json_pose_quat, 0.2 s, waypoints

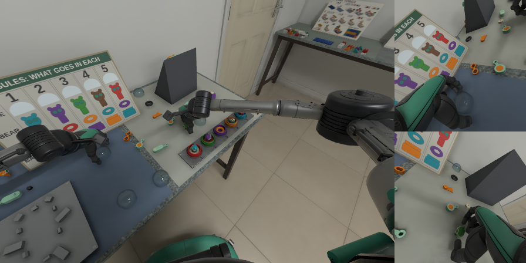R 567 -93 13, 0 0 -100, 98 17 0, 23, tips 16 21 107, 17 74 108, 6 44 74, -10 40 66, -22 39 59. L 505 229 21, 0 1 -100, -100 9 0, 65, tips 15 -7 125, 24 -88 126, 6 -86 125, -10 -40 65, -21 -39 59. Base. Head -14 42. Camera 136 -20 488, 63 -18 -76, -24 -97 3
{"right": {"position": [0.567, -0.093, 0.013], "rotation": [0.000, 0.643, 0.766, 0.002], "gripper": 0.023, "thumb": [0.016, 0.021, 0.107], "index": [0.017, 0.074, 0.108], "middle": [0.006, 0.044, 0.074], "ring": [-0.010, 0.040, 0.066], "little": [-0.022, 0.039, 0.059]}, "left": {"position": [0.505, 0.229, 0.021], "rotation": [0.004, -0.676, 0.737, 0.003], "gripper": 0.065, "thumb": [0.015, -0.007, 0.125], "index": [0.024, -0.088, 0.126], "middle": [0.006, -0.086, 0.125], "ring": [-0.010, -0.040, 0.065], "little": [-0.021, -0.039, 0.059]}, "base": [0.000, 0.000, 0.000], "head": [-0.245, 0.734]}

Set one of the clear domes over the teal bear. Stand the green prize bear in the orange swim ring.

{"right": {"position": [0.567, -0.093, 0.014], "rotation": [0.001, 0.646, 0.763, 0.003], "gripper": 0.019, "thumb": [0.017, 0.026, 0.107], "index": [0.017, 0.069, 0.108], "little": [-0.021, 0.040, 0.059]}, "left": {"position": [0.505, 0.230, 0.020], "rotation": [0.002, -0.673, 0.740, 0.003], "gripper": 0.062, "thumb": [0.015, -0.009, 0.125], "index": [0.024, -0.083, 0.126], "middle": [0.006, -0.082, 0.125]}}
